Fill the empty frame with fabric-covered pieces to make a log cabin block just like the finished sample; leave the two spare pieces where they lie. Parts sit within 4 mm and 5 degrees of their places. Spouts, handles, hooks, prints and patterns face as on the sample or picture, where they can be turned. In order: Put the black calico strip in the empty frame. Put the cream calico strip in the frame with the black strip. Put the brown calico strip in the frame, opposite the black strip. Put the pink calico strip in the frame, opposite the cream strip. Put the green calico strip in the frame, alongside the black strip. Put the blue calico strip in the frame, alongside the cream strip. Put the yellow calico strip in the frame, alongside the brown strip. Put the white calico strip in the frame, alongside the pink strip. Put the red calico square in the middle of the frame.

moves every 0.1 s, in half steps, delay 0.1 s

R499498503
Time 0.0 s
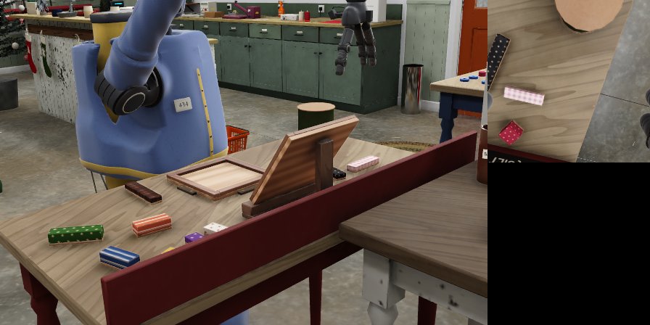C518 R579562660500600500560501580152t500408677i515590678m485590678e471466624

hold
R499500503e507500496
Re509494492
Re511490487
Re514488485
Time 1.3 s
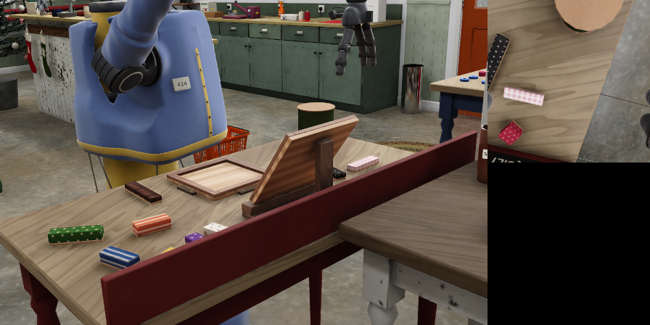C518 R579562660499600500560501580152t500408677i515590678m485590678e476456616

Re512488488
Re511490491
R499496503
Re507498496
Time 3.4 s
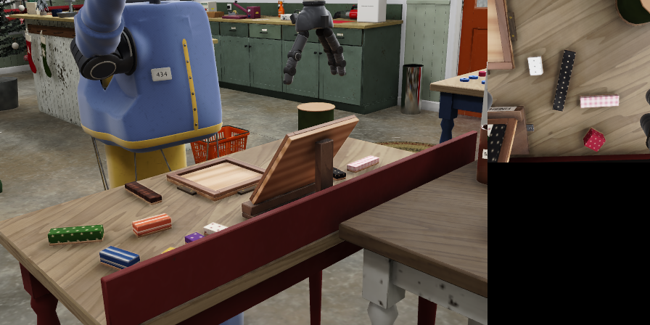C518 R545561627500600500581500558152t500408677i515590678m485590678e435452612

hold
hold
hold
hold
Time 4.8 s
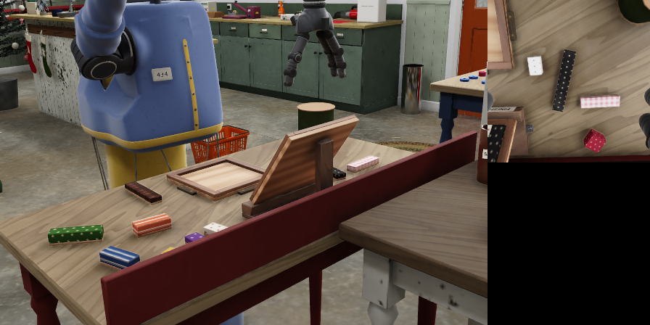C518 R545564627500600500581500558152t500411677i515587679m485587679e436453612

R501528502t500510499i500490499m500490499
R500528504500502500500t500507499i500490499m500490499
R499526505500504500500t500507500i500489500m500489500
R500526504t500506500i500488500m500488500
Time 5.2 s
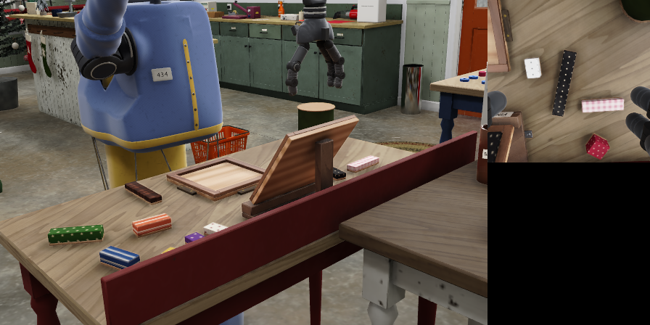C518 R545569627500600500582500557128t500423677i515574678m485574678e437456609

R501526502500502500500t500507500i500487500m500487500e508514490
R499526503500502500500t500507500i500488500m500488500
R500526504500504500500t500508500i500488500m500488500
R499528503t500508500i500488500m500488500
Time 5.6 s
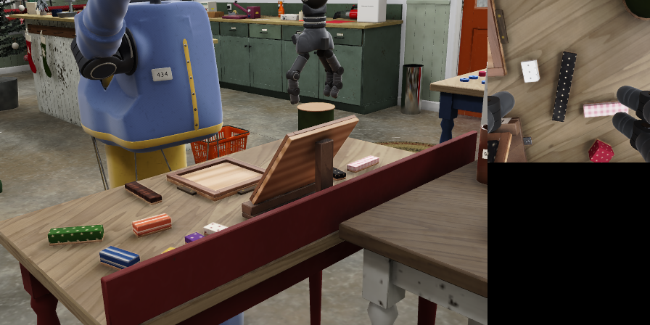C518 R545575627499600500583500556105t500432677i515559678m485559678e439459607

R499528503499502498500t500509500i500488496m500488496
R499528503499502498500t500509500i500488491m500488491
R499526503500502500500t500510500i500487484m500487484
R500526504500504500500t500510500i500488486m500488486
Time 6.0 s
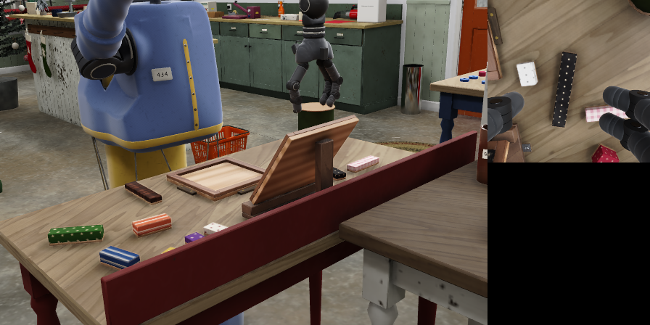C518 R545583627500600500584500554076t500443677i515541672m485541672e440463603

R502528503t500511494i500490491m500490491e512516493
R501528502500502500500t500512489i500497497m500497497
R499526503500502500500t500512484i500497499m500497499
R499526503500504500500t500512487
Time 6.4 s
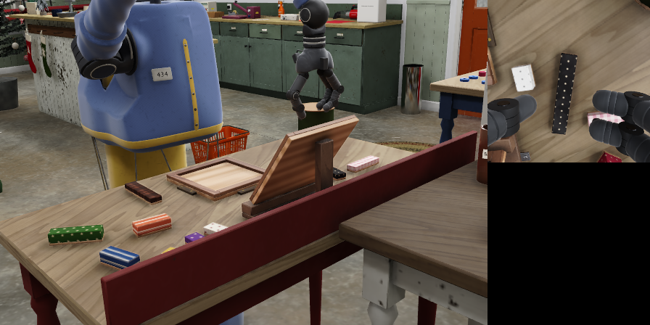C518 R545589627500600500586500552051t500458669i515531660m485531660e442466602

R499526503t500509493i500499500m500499500
R499528503498502501500t500501504i500496499m500496499
R500526504t500494505i500499500m500499500
R500526504499502498500t500499498
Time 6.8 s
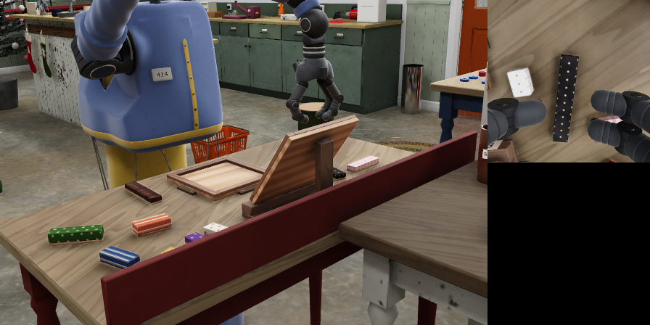C518 R545595627500600500587500550040t500467660i515529660m485529660e444470600

R499526503499504498500t500503495e506518490
R499526503e509518492
R502526503500502500500e512520493
R501528502500502500500t500502500e509520492
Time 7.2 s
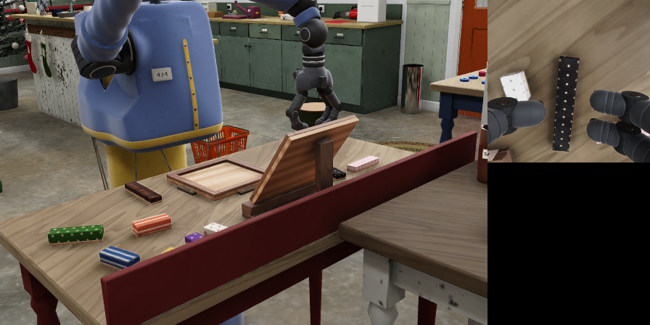C518 R544601627500600500587500548039t500467659i515528660m485528660e445473598

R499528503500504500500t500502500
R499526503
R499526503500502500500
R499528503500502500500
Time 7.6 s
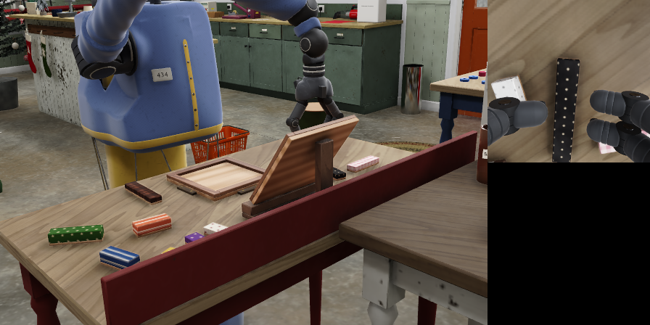C518 R545608627500600500589500547037t500469659i515528660m485528660e447477597

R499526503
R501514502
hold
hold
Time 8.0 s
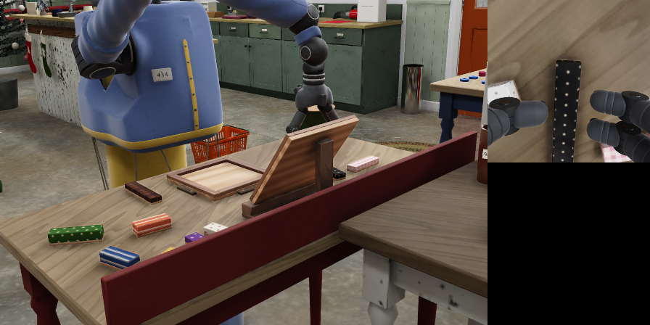C518 R545613627500600500589500546037t500469659i515528660m485528660e448481595

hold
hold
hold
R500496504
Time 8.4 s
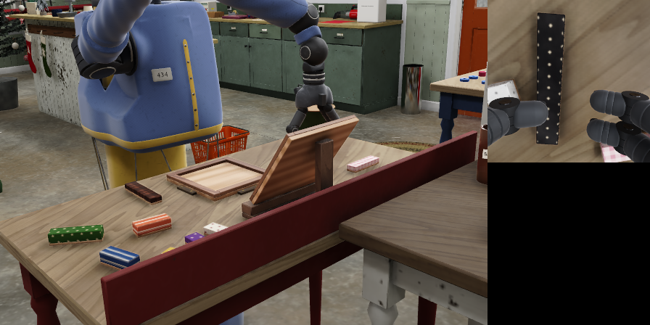C518 R545613627500600500589500546037t500469659i515528660m485528660e448481595

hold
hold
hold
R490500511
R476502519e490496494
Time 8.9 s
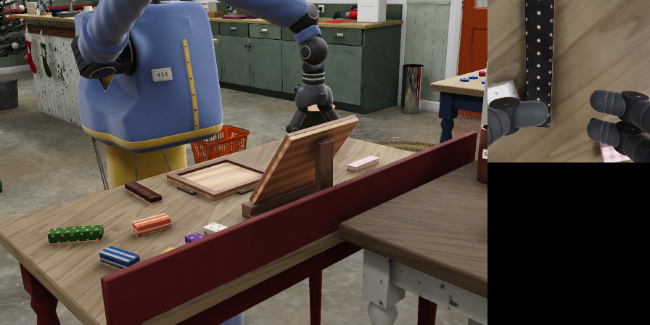C518 R545612627500600500589500546037t500469659i515528660m485528660e448481595

R460502531
R451504539
R447514541
R453522538e488508488
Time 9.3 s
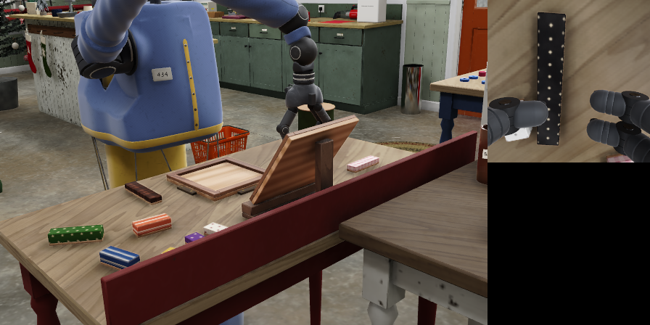C518 R537613633500600500589500546037t500469659i515529660m485529660e445480593

R468534528
R481544518
R492536507
R498522504
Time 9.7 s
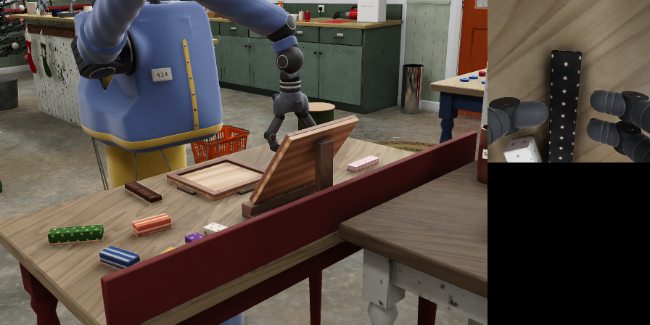C518 R529621639500600500589500546037t500469659i515529660m485529660e444483591

R499508503
hold
hold
hold
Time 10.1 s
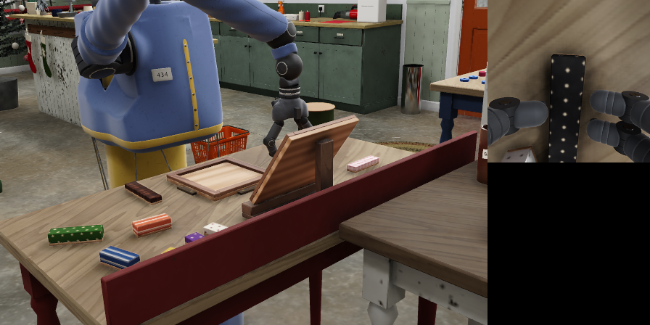C518 R529624639500600500589500546037t500469659i515529660m485529660e445485590

R502498499t500505500i500495500m500495500
R501500497
Ri500495500m500495500
Rt500503500i500495500m500495500
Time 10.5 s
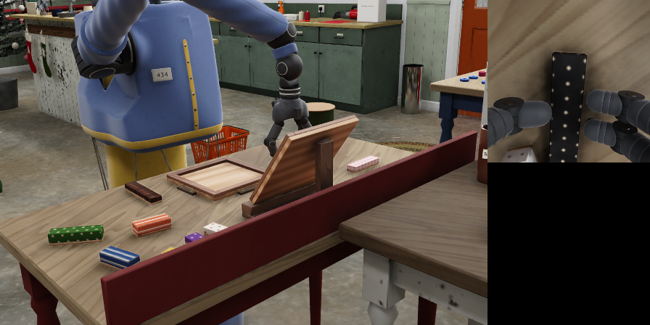C518 R529624638500600500589500546029t500473659i515525660m485525660e445485590

R501498502i500495500m500495500
Rt500503500i500495500m500495500
Rt500499500i500499500m500499500
Rt500502498i500498499m500498499
Rt500506496i500495497m500495497
Rt500509495i500493496m500493496
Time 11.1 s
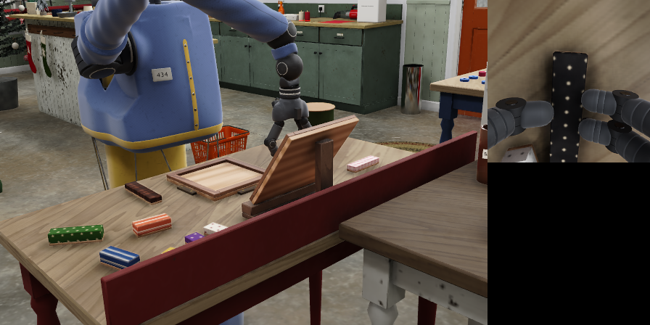C518 R529624638500600500589500546024t500474659i515521660m485521660e445485590

hold
Rt500510496i500492497m500492497
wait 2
R499492503
R499482503
R499464503500498500500e488476507
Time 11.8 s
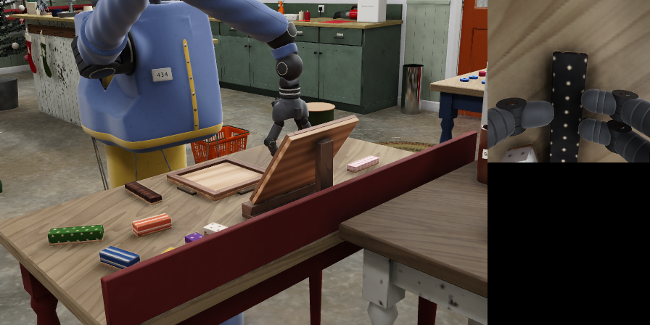C518 R529624638500600500589500546024t500475659i515521660m485521660e445485590

R497448502500494500500
R476438495500492500500
R453442488501492502500
R432462480501490502500e429476479
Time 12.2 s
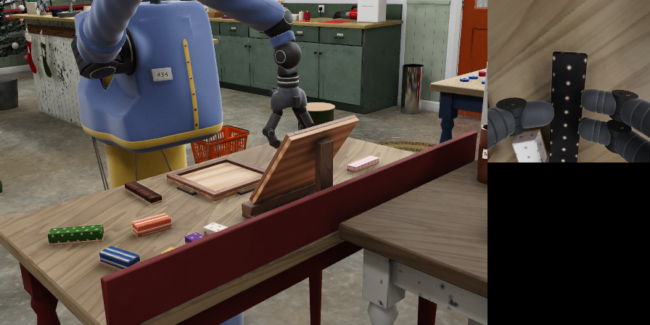C518 R528616638500600500587500548023t500475659i515520660m485520660e439478591

R418486476501488502500e425486475
R414498477502490503500e423494472
R414498477502490503500e423498472
R415498474502490503500e421498473
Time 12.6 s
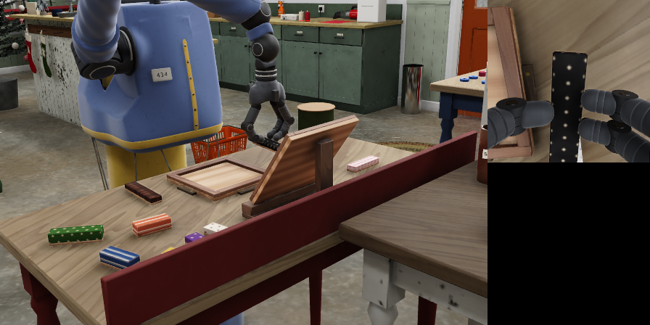C518 R512610633499600501583500555023t500475659i515520660m485520660e422474586

R416500476502490503500e420500475
R425508480501488502500e431506478
R437514484501490502500e447510481
R460518491502492503500
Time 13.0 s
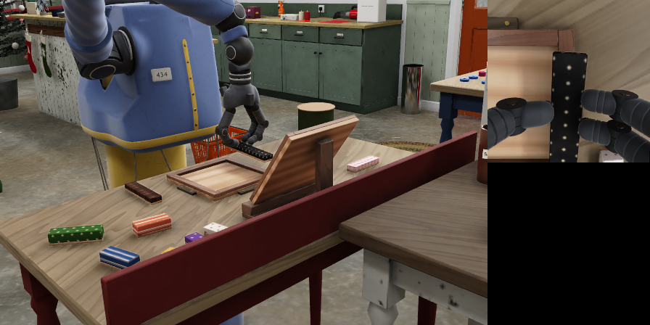C518 R492611626498600503578500562023t500475659i515520660m485520660e405474581

R481518495499494503500
R495512499
hold
hold
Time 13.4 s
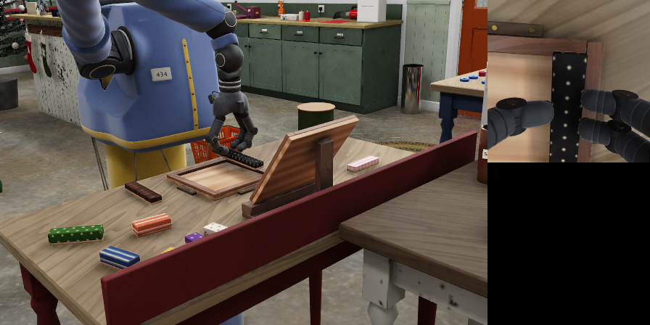C518 R486614624497600503575500566023t500475659i515520660m485520660e402476578

hold
R501500502
R503504501
R504506500
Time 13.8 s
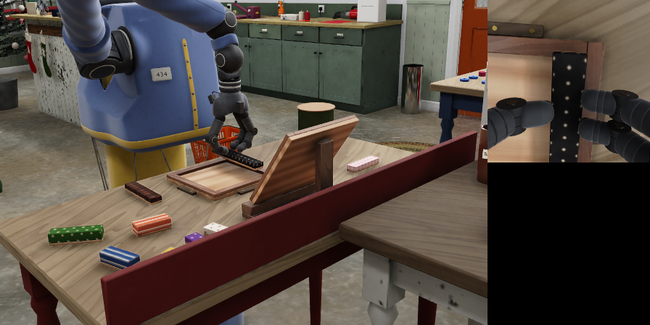C518 R486614624497600503575500566023t500475659i515520660m485520660e402476578

R506508499
R504508500498500501500
R503508501
R502506503
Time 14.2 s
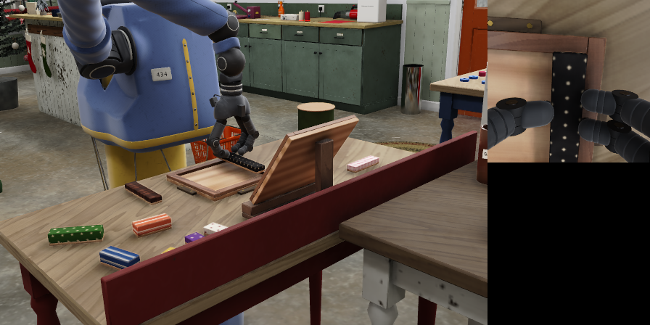C518 R486617623496600503575501566023t500475659i515520660m485520660e404478578

R503506501
R505506497
R503506498498500497500
R501508502494500494500
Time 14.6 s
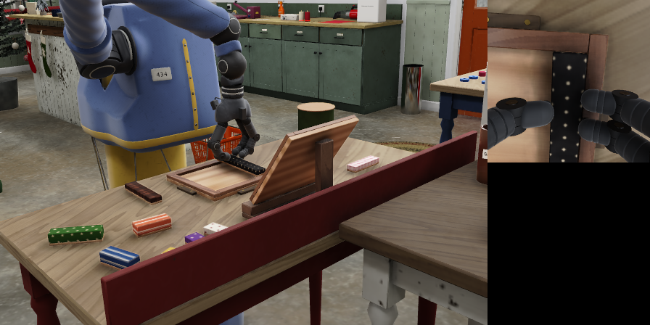C518 R487619623496600503575501566023t500475659i515520660m485520660e405479577

R500506507494500494500
R503504510496500498500
R503504510
R501504506
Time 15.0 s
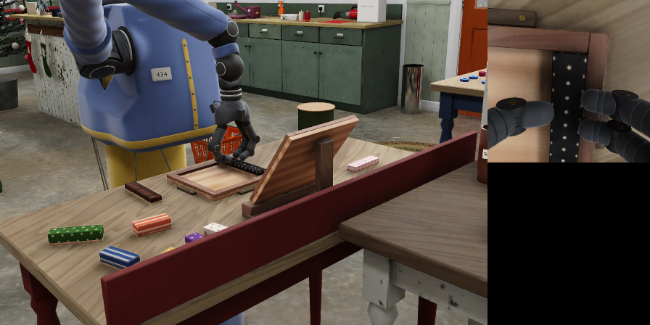C518 R487621623500600499575501566023t500475659i515520660m485520661e406480577

R500502504
hold
hold
Rt500506497i500496498m500496498
Rt500500501i500499500m500499500
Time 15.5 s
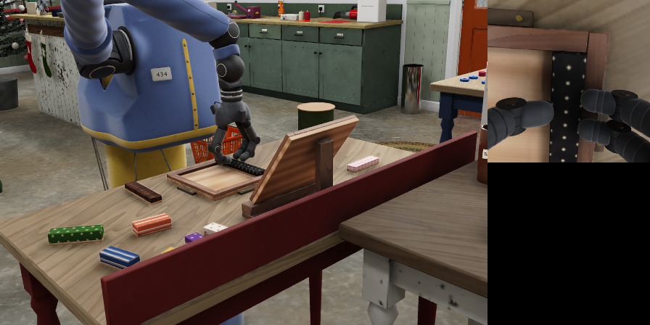C518 R488621624499600499575501566023t500474660i515520660m485520661e407480577

Rt500498500i500502500m500502500
Rt500497500i500503500m500503500
Rt500496500i500505500m500505500
Rt500495499i500508500m500508500
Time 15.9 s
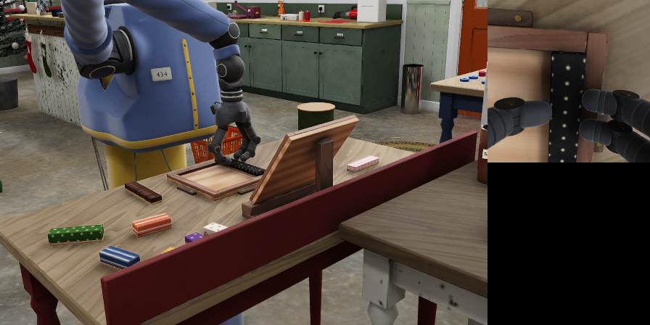C518 R488622624499600499575501566027t500472660i515522661m485522661e407480577

Rt500497499
Rt500499499
hold
hold
R499490503
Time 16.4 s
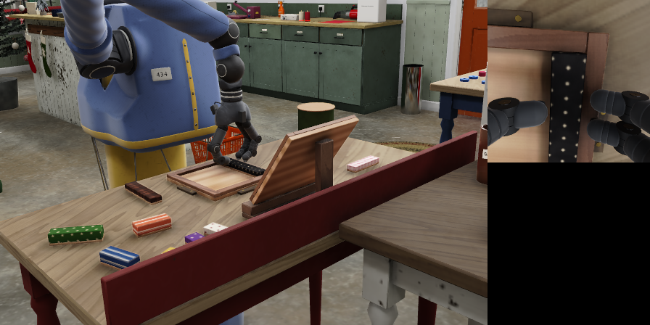C518 R488622624500600499575501566038t500469659i515529661m485529661e407480577

R499478503e491486508
R501460502e482474513
R501440497e470468516
R499436475500498500500
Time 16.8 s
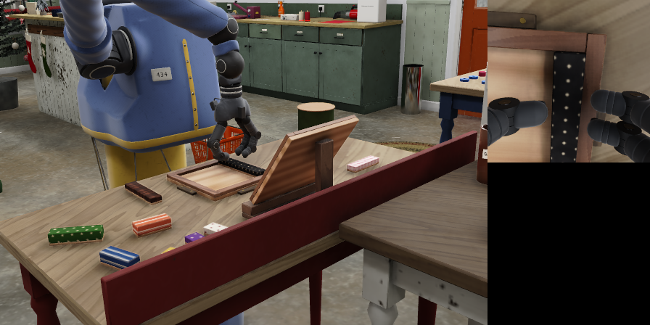C518 R487619624499600499575501566038t500469659i515529661m485529661e405477579

R497452441500496500500
R496472416500496500500
R497488404500496500500e457508491
R497496402e464508491
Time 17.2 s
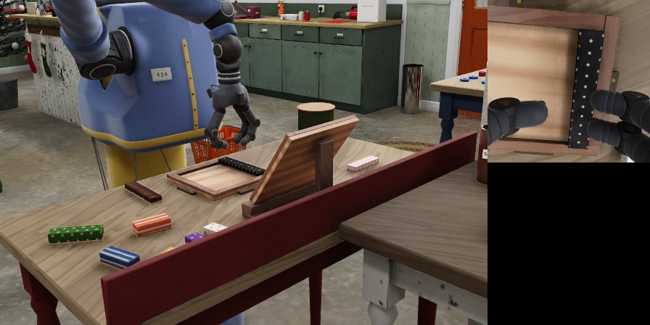C518 R487607612500600500574500567038t500469659i515529661m485529661e394473579

R496498403498496501500e471512490
R496498403498496501500e475514489
R496498403498496501500e477520486
R496496403497496499500e475542473
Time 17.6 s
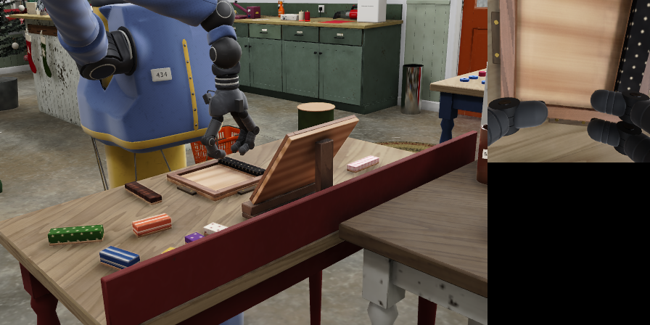C518 R486607590499600500572500570038t500469659i515529661m485529661e387475577

R496498403e476544472
R496500403498498501500e488528484
R496498403498496501500e498514492
R497496404497496499500e500512493
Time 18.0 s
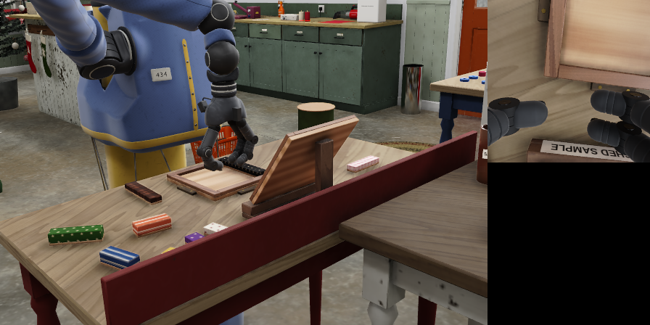C518 R485607568500600501570500571038t500469659i515529661m485529661e382482573

R497496404497496499500e500530484
R496498403497496499500e501544478
R494500401497496499500
R496498403497496499500
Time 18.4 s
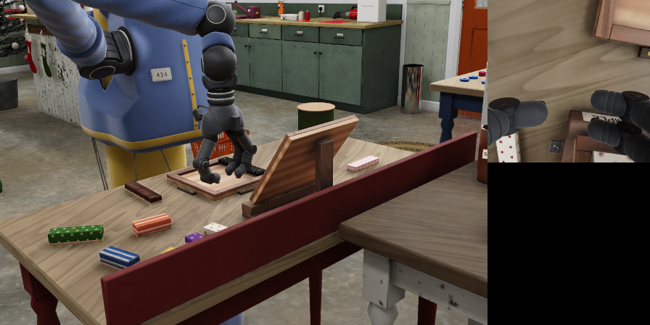C518 R484607546500600501568500574038t500469659i515529661m485529661e382487570

R497496404
R497502413498496501500
R498516427
R500526449497496499500e525520492
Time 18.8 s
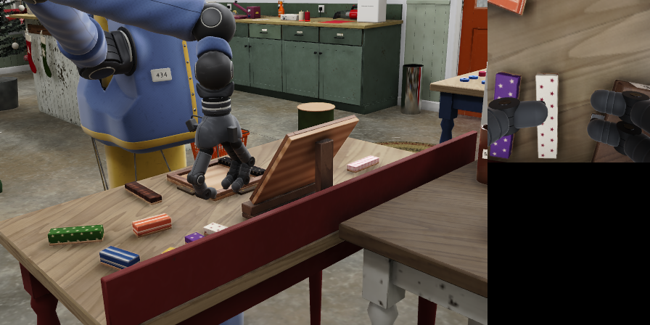C518 R483607527500600501566499575038t500469659i515529661m485529661e386491569

R499528475
R499520494
hold
R502498503
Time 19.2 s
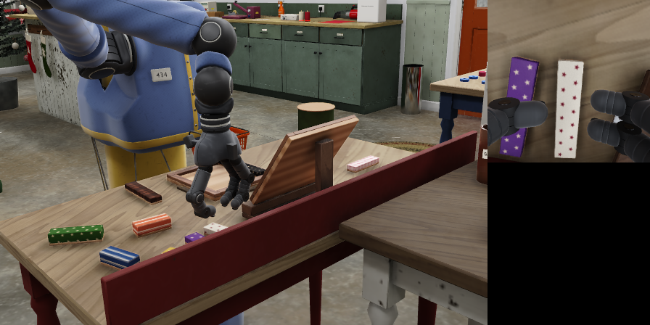C518 R483613517500600501564499577038t500469659i515529661m485529661e389494567

hold
hold
R506512499e512528488
R513528495e517548481
